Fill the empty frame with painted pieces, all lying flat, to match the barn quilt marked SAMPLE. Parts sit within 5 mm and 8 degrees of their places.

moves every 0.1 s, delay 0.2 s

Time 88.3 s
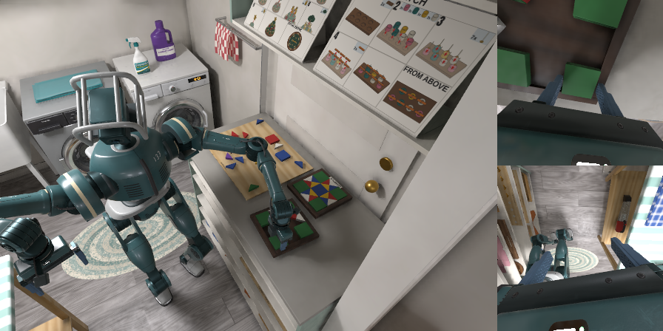C546 R372703334500600500429500429110e303666359 L529773400500600499542499409063e508712473

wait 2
L500495500
L500490502500500500493
L499487510
L498487521500499500489
L498487535
L497489545500498500493
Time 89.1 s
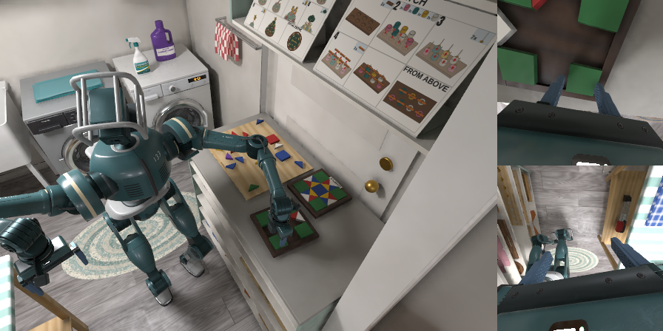C546 R372703334500600500429500429110e303666359 L529769403500600499542499409052e508710475

L496494552
L495498554500499501494
L495501555501499501500
L495501555501498501500
L495500556
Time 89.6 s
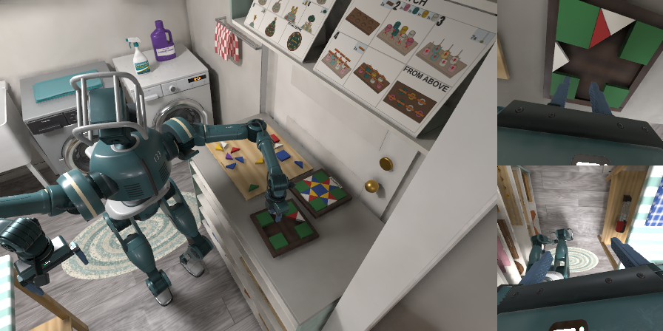C546 R372703334500600500429500429110e303666359 L527766428501600499544498410037e508708499

L495500556500499501500
L495500555500499500500
L495500555500498500500
L495500555
L496501555501499501500
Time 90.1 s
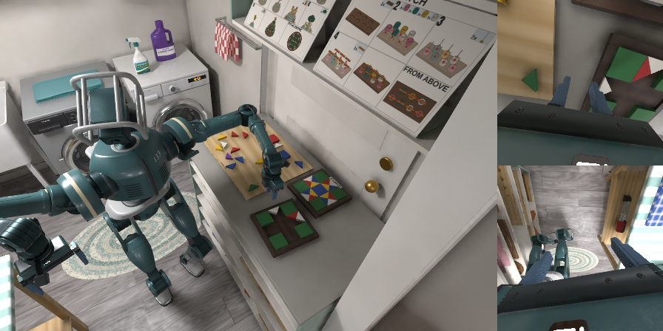C546 R372703334500600500429500429110e303666359 L525766457501600499547498412037e498707526

L496500555501499501500
L495500555501498501500e464499534
L495500555500498500500e462501531
L495500555
L496500555500499500500
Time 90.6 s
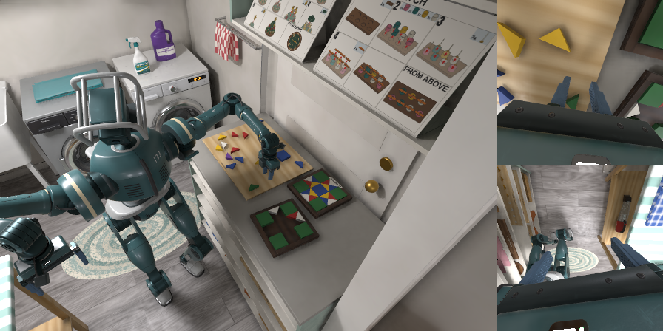C546 R372703334500600500429500429110e303666359 L523766487500600499549499413037e480705546

L496501555501498500500
L496500555e465500516
L495500555500499501500
L495500555500498501500
L496500555
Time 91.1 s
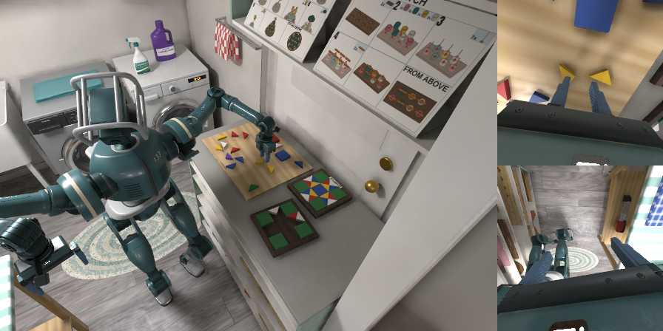C546 R372703334500600500429500429110e303666359 L520766516501600500551499414037e460704558

L496499555501498500500e476499506
L496500555e477501505
L495500555500499500500e483501503
L495500555500499500500e486502503
L496500555500498500500
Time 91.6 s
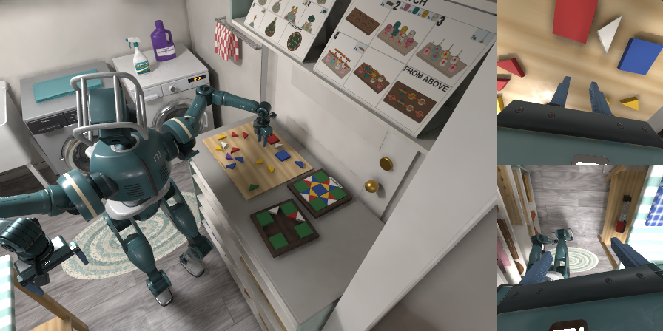C546 R372703334500600500429500429110e303666359 L518766545500600500554500416037e446704562

L496501555
L496501555501498500500
L496499555e503504500
L496501555501499499500
L496503554501499499500
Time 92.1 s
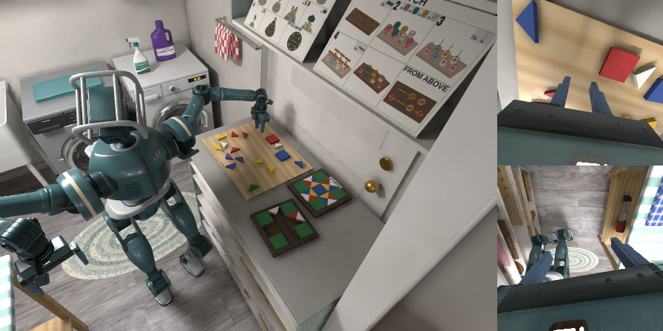C546 R372703334500600500429500429110e302665359 L516766575500600499556500417037e442704563

L497506549501498500500
L498509542
L499509531501499500500
L499507520
L500504509
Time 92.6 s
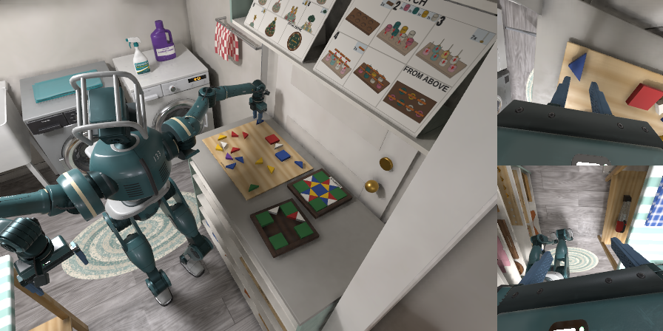C546 R372703334500600500429500429110e303665359 L514769600500600500558500419037e449706562

hold
hold
L500500500500499500500
hold
hold
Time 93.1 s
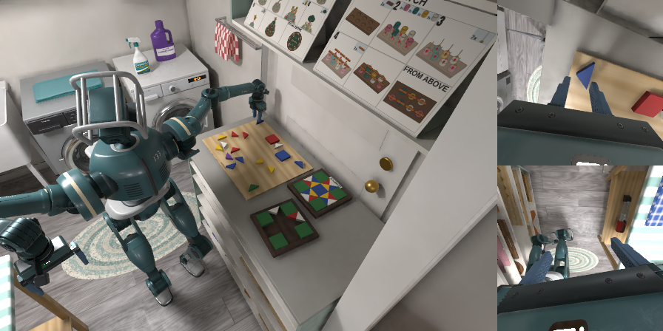C546 R372703334500600500429500429110e303665359 L514770604500600500558500419037e452708561

L501500500
hold
L502501500
L505502500
L506504499
L503507499
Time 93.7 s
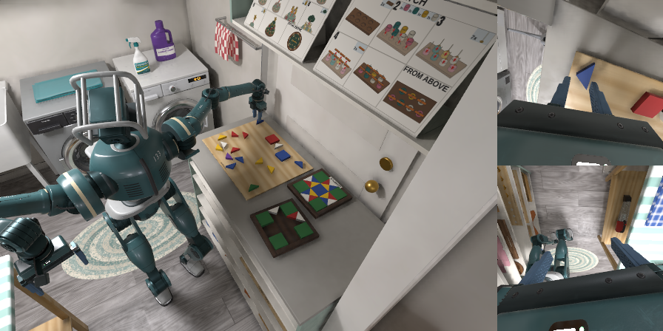C546 R372703334500600500429500429110e303665359 L514770604500600500559500419037e453708560

L500508500
L500507500
L500505500
hold
hold
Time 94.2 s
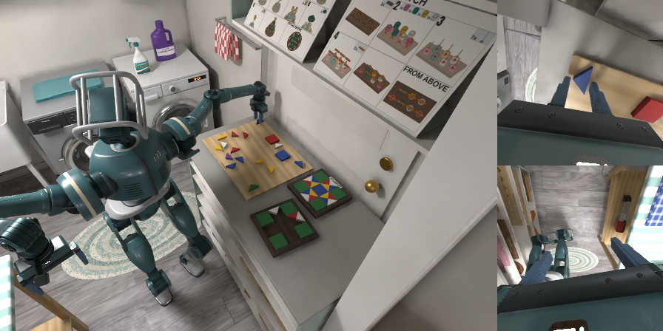C546 R372703334500600499429500429110e303665359 L515774604500600500559500419037e455709560

L500500500500500500490
hold
hold
hold
hold
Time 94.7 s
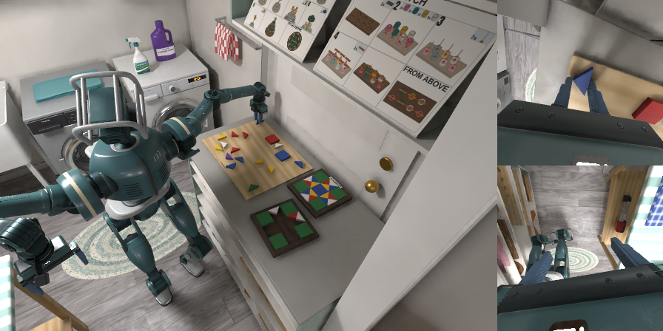C546 R372703334500600500429500429110e303665359 L515774604500600500559500419029e455709560

hold
L500492500
L501484498
L502482490500501500500e490494502
L504484479
L506487466500501500500
L509490456500501500500
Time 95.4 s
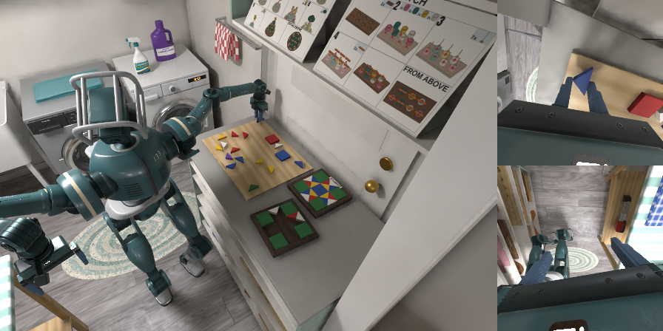C546 R372703334500600499429499429110e303665359 L516769602500600500558500419029e453707560

L510494449500502500500
L511498445e493498501
L511501444499502500500e498501500
L511501445e504501499
L512500445499502500500e510499498
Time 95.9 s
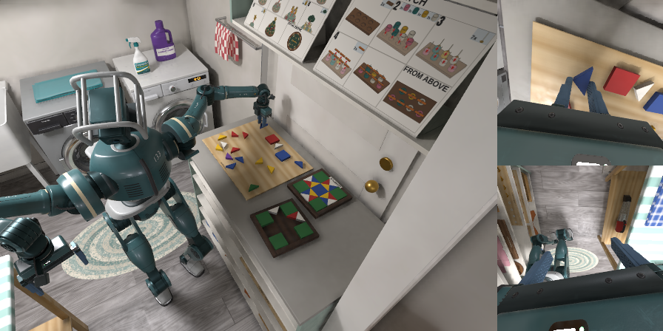C546 R372703334500600499429499429110e303666359 L520765579500600501556501417029e447704562

L512500444e514499497
L512500444500502500500e517500496
L511500444e519502495
L511500444499502500500e523502493
L511500445e526501491
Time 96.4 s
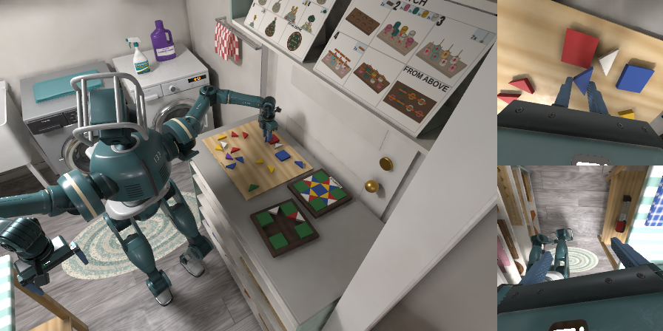C546 R372703334500600500429499429110e303666359 L526765550500600501554500416029e452704561

L511500445500502500500e529501489
L511500445e530503487
L512500445500502500500
L511500445
L511500445499502500500
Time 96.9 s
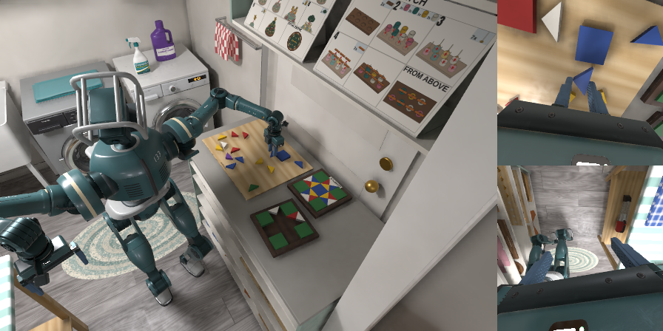C546 R372703334500600499429499429110e303665359 L532765520501600501551500414029e466705556

L511500445
L512500445500501500500
L512500445500502500500
L511500445
L511500445500502500500
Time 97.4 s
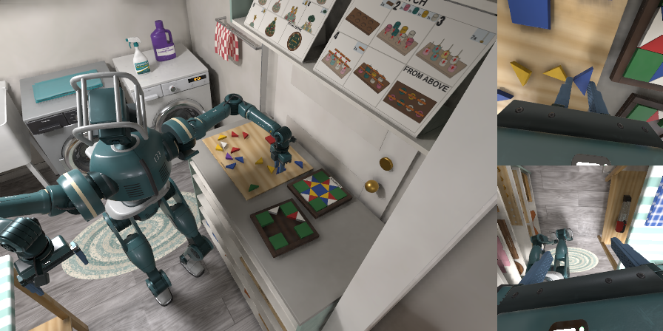C546 R372703334500600499429499429110e303666359 L538765491500600500549500413029e484705543

L511500445
L511500445500502499500e527501458
L512500445e524499455
L512500445499502499500
L511501445
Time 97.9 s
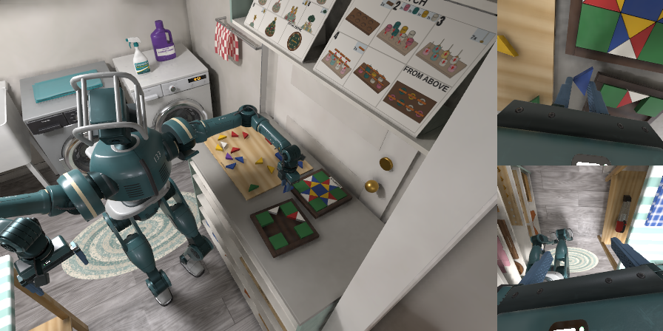C546 R372703334500600499429499429110e303666359 L543765461500600500546501411029e500707523

L511502446500502500500
L510506450
L509509457500502499500
L507509469
L504507480
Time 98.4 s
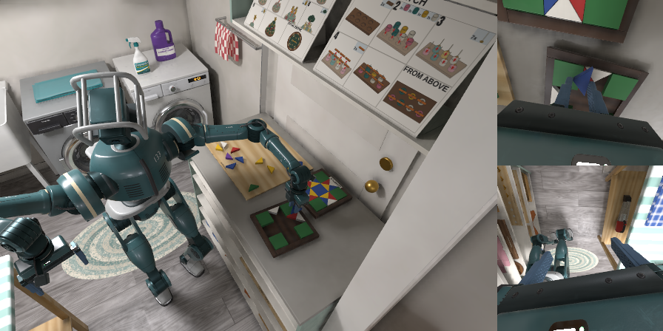C546 R372703334500600499429499429110e303666359 L549766433499600500543501410029e509708496

L502503490
hold
hold
L500500500
hold
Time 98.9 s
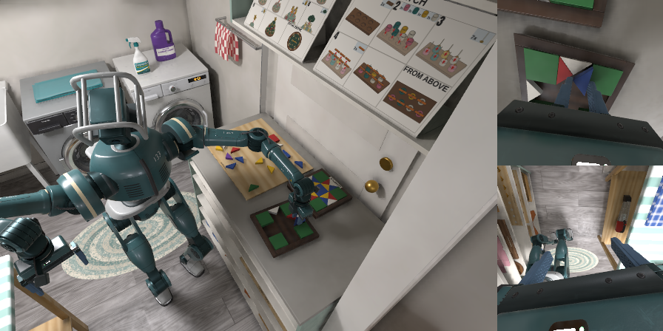C546 R372703334500600499429499429110e303666359 L551769423500600500542500409029e509710486

L500501500499501500500
L499502501
L499504501499500500500
L500506500
L500507500
L500507500
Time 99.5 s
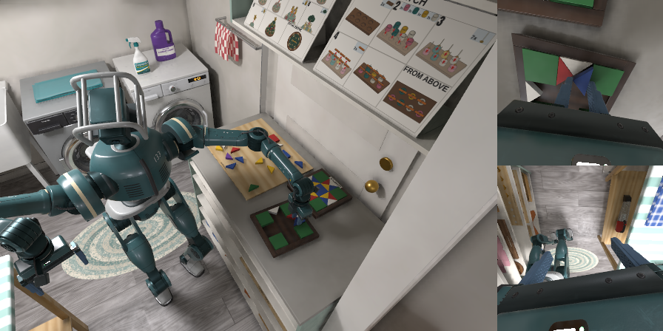C546 R372703334500600500429500429110e303666359 L551770423501600499542499409029e509710487

L502504500
L503502499
L502500499
hold
hold
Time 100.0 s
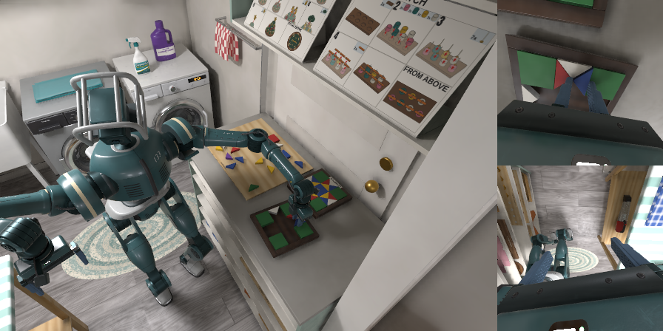C546 R372703334500600500429500429110e303666359 L552772423500600499542499409029e509711486

L500500500500500500504
hold
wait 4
L500495500
L500490502
L499488510
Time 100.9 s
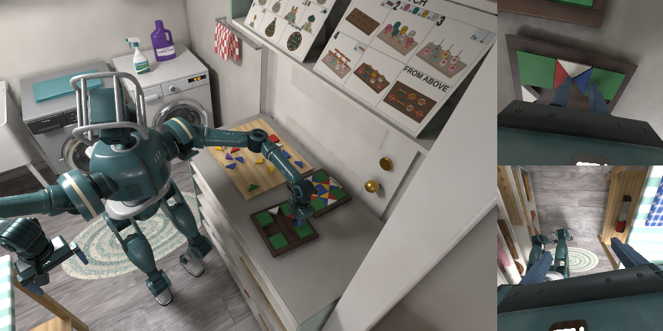C546 R372703334500600500429500429110e303666359 L552772423500600499542499409033e509711486

L498489522500499500500
L497490537
L496492547500499500500
L495496553
L495499556500499501500
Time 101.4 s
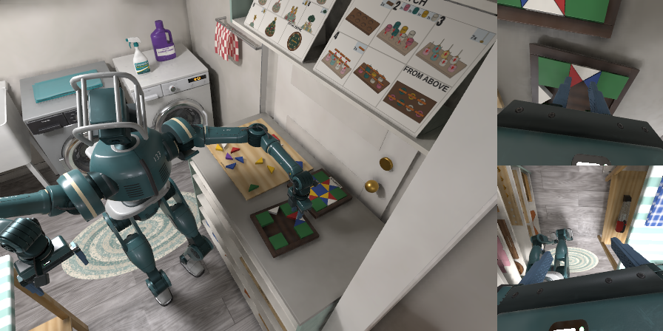C546 R372703334500600500429500429110e303666359 L551767432501600499543499410033e509709495

L494500557500499501500
L494500557500498501500
L494500557
L495500557
L495500557501499500500
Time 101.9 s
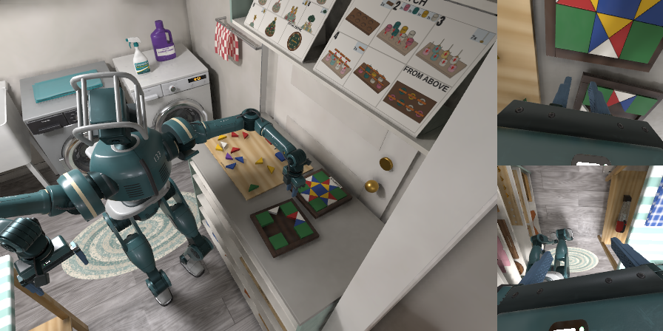C546 R372703334500600500429500429110e303666359 L548766461501600499545498410033e501708521

L495500557
L494500557500499501500
L494500556500499501500
L495500556500498500500e474498525
L495500557e474500523
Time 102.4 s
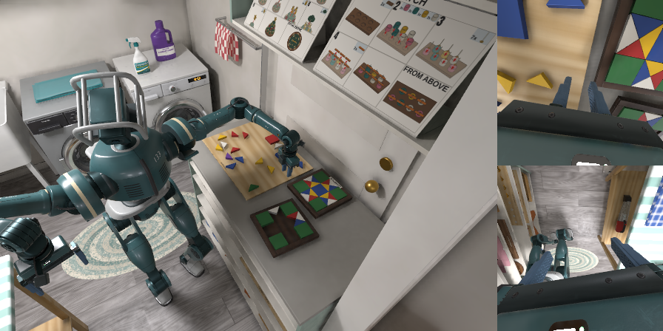C546 R372703334500600500429500429110e303666359 L546766491501600499546499411033e487706540

L495500557500499500500e476500519
L495500557501499501500e477498516
L494502557501498501500e479498513
L495503556e479499512
L495506551500499500500
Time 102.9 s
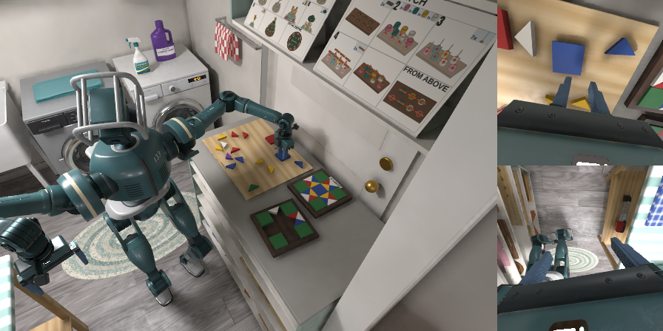C546 R372703334500600500429500429110e303666359 L543766521500600499548499412033e474705551

L496509544500499500500
L497510532
L498508521
L499504510
L500501504
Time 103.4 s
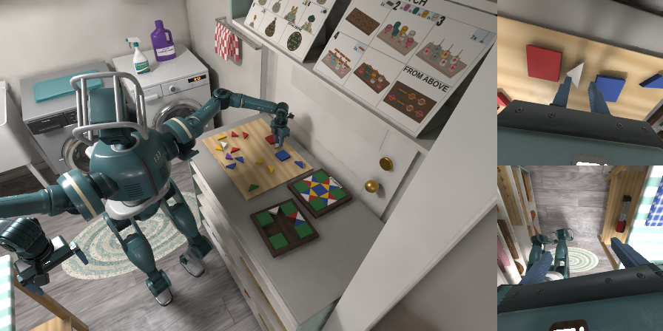C546 R372703334500600499429500429110e303666359 L541769546500600499550499413033e467704555

hold
hold
L500504500501499500500
L500507500
L500510500
L500509500
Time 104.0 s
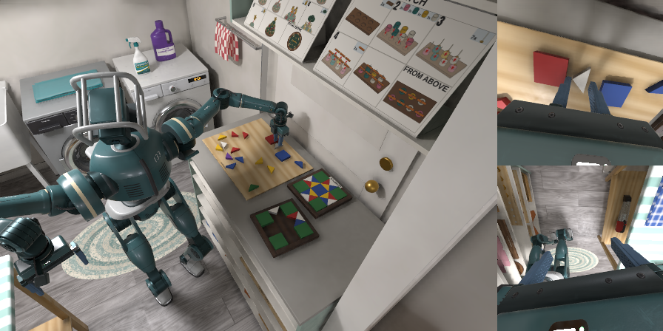C546 R372703334500600500429500429110e303666359 L540771549500600500550500414033e466704555

L500506500
hold
hold
L500500500500500499494
hold
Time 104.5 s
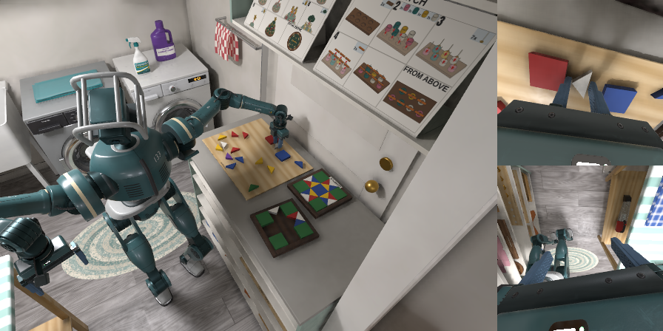C546 R372703334500600500429500429110e303666359 L540774549500600500551500414033e467704555

L500500500500500500500
hold
hold
hold
L500492500
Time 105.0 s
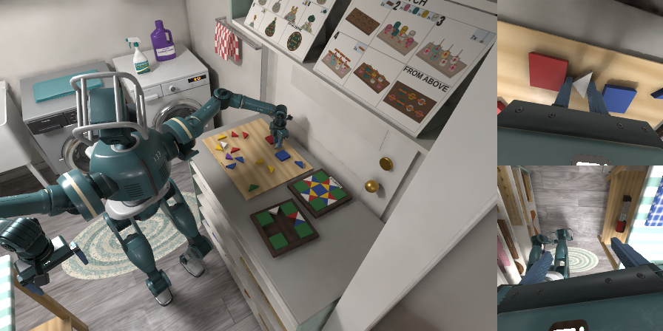C546 R372703334500600500429500429110e303666359 L540774549500600500551500414029e467704555

L500484498
L500481490
L501483479e500502500
L502486465500501500500
L502489455
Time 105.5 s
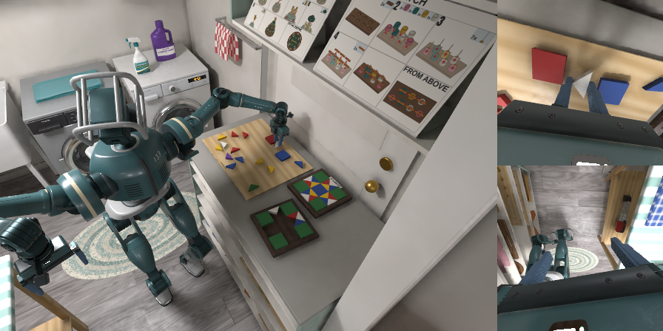C546 R372703334500600499429500429110e303666359 L540768546500600500551500414029e466703555

L501494448
L502498446500501500500
L502500445
L502500445
L502500445500501501500
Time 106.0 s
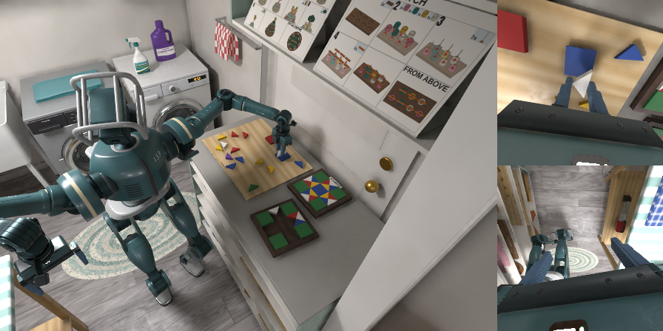C546 R372703334500600499429499429110e303666359 L541764521501600501549500413029e472704552

L502500445
L502500445499501500500
L502500445
L502500445500502500500
L503500445
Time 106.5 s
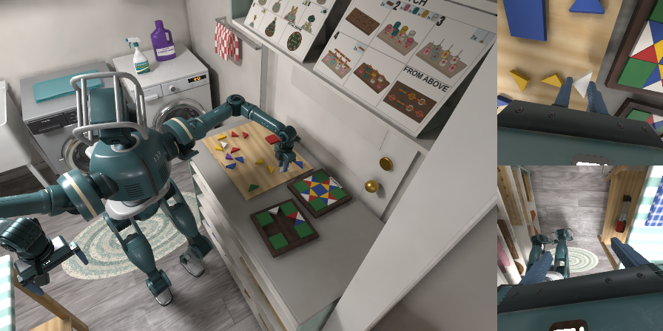C546 R372703334500600499429499429110e303666359 L542764492500600500548500412029e484705543

L503500445500501500500
L502500445e525502464
L502500445500501499500e522500463
L502500445e521500459
L502500445500501500500
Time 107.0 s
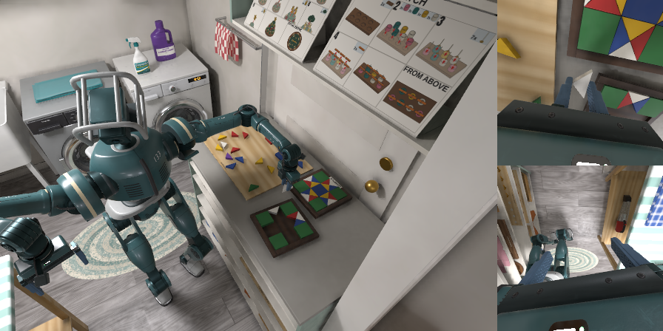C546 R372703334500600499429499429110e303665359 L543764463500600501546501411029e498708526

L502500445499501500500
L502500445
L502500445500501499500
L502501444
L502503445500502500500
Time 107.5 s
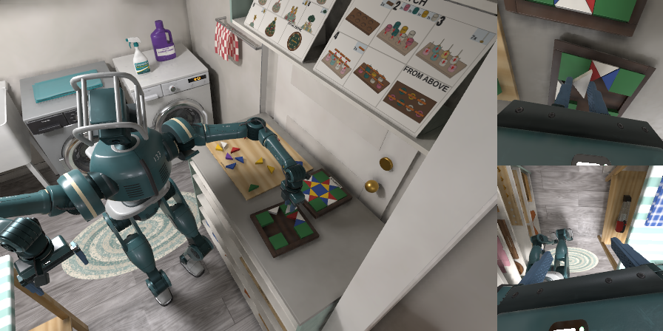C546 R372703334500600499429499429110e303666359 L544765433500600500545500411029e508708502

L502506451
L502509458
L501509469499501499500
L501507480
L501504490
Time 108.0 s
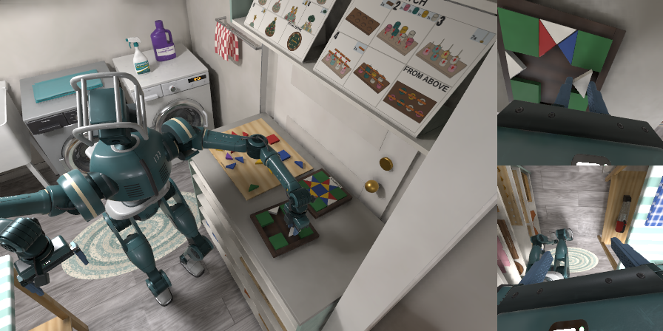C546 R372703334500600499429499429110e303666359 L545767408499600501543501410029e509710475

hold
hold
hold
L500501501
L501503500499500500500
L501507500
